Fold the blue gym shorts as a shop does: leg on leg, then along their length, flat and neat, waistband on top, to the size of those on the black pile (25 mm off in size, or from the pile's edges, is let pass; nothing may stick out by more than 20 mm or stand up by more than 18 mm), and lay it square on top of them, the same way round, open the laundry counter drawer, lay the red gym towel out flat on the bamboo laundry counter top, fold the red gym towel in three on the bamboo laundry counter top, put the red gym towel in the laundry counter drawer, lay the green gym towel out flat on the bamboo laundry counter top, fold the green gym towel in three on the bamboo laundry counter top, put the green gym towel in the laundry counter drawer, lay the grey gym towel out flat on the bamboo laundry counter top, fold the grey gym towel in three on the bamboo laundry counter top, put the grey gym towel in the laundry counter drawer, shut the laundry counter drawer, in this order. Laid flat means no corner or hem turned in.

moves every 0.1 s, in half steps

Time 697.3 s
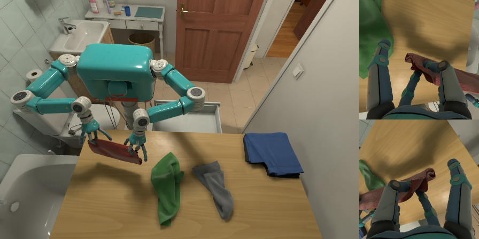C555 R397713361513590458491544590003t500481623i575500622m500497621r424500622e317672391 L450713345478590462442456431003t500518623i575500622m500502623r424500622e527665399

R527496479498512496500 L521496448496510500500
R527496479498512494500 L519494450496510500500
R525496479498512494500 L517494452496510500500
R525496479496512496500 L515496452496510500500
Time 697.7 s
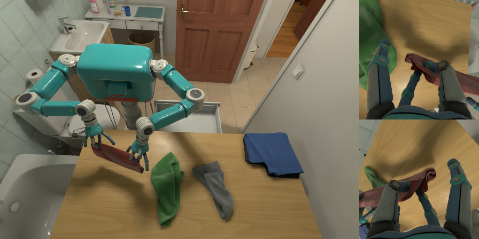C555 R403713355512589456501545589003t500481623i575500622m500497621r424500622e324673390 L454712333474589462437454437003t500519623i575500622m500502623r424500622e526667399

R525496479496512496500 L515496454496510498500
R525494479498512496500 L515496454496508498500
R522494481498510496500m500475477 L513494456494508500500
R522496481498510496500 L511494458494508500500
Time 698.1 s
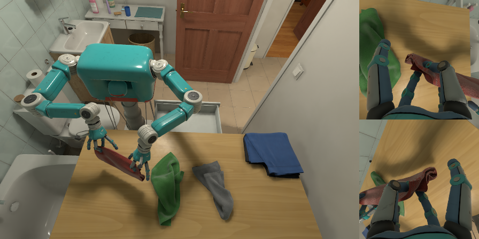C555 R409712350511588453509546588003t500481623i575500622m500497621r424500622e331673388 L457712323472588461433453443003t500519623i575500622m500502623r424500622e523668396

R522496481498510496500 L513496460496508500500
R522496483498510496500 L511496460498508500500
R522496485498508496500 L511494462498508498500
R520496484498508496500 L509494466496508498500
